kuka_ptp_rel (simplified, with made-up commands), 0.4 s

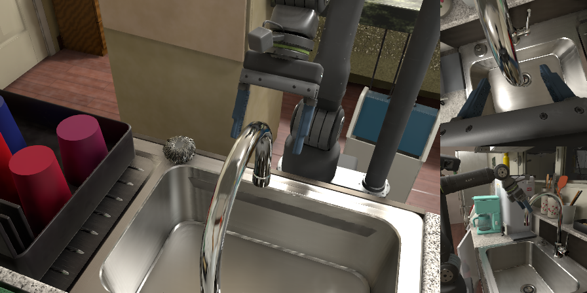R joints -84 -10 88 3 67 -6, 53 424 1298, 1 58 -82, 100 -1 0, 85. Camera -57 911 1723, 26 -70 -67, -93 -36 0

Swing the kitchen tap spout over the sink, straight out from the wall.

PTP_REL {A1 0.69, A2 -3.26, A3 -4.89, A4 0.26, A5 8.14, A6 -0.22}
GRIP(110.0)
